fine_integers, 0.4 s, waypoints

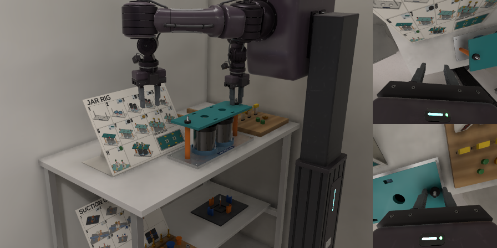R 380 -219 151, 0 0 -100, -17 -98 0, 39. L 424 268 243, 0 -1 -100, -34 -94 0, 46. Base. Camera -578 1242 653, 61 -72 -33, -76 -65 0
38022,-21877,15101,31288,-2747,-27,3872,42403,26798,24346,30891,-5432,75,4611,0,0,0

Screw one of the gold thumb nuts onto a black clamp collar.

37974,-22427,17025,31270,-2952,-33,3872,42393,26810,24345,30881,-5431,67,4611,4,-1,2
